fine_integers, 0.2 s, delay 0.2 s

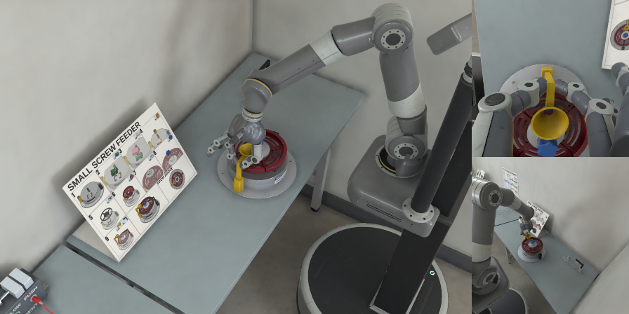R 485 271 152, 8 24 -97, 100 1 8, 5, tips 0 -15 175, 30 94 176, 0 13 177, -30 94 176. Base. Camera -129 1231 1415, 37 -57 -74, -84 -55 0
48550,27069,15161,-21042,-21503,-3459,517,0,-1530,17516,3034,9395,17591,0,1317,17733,-3034,9408,17586,0,0,0

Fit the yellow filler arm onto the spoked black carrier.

48626,27103,13807,-21046,-21508,-3464,0,0,632,16509,3034,9399,17586,0,-2020,15904,-3034,9415,17579,12,-1,-2
